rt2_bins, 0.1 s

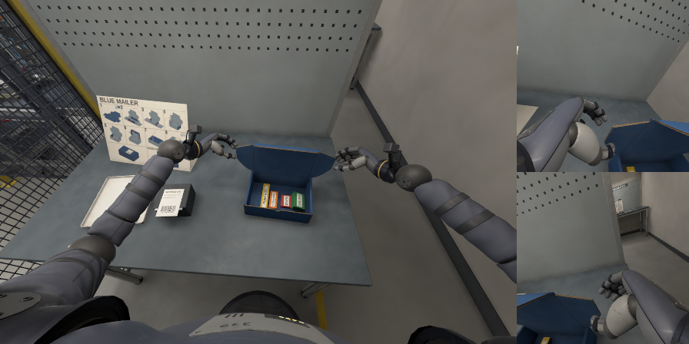R 591 -246 190, 22 76 -62, 96 -27 1, 41, tips 15 19 124, 21 74 126, 4 75 126, -12 75 122, -27 77 110. L 618 139 190, 11 -78 -61, -99 -13 -1, 40, tips 15 -19 124, 24 -74 126, 6 -75 125, -10 -40 66, -21 -39 60. Base. Head 4 51. Camera 126 5 679, 63 5 -78, 8 -100 0

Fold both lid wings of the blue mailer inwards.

0 129 136 125 128 128 128 148 128 128 128 128 128 128 128 128 128 128 128 128 128 128 128 128 120 125 128 128 128 148 128 128 128 128 128 128 128 128 128 128 128 128 128 128 128 128 128 128 128 128
